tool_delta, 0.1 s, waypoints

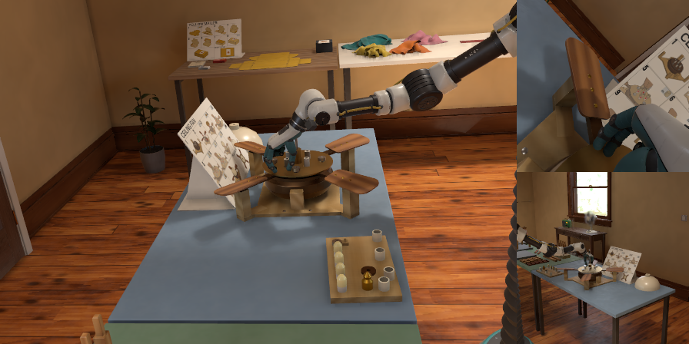R 15 633 1565, -2 100 9, -100 -1 -2, 28, tips 16 27 124, 24 70 125, 6 70 125, -10 40 66, -21 39 59. Base. Camera 1524, -4 38 92, 100 9 0

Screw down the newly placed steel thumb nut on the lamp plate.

R490485501500500500502t497499500i500500500r500500499l500500499 B500500500
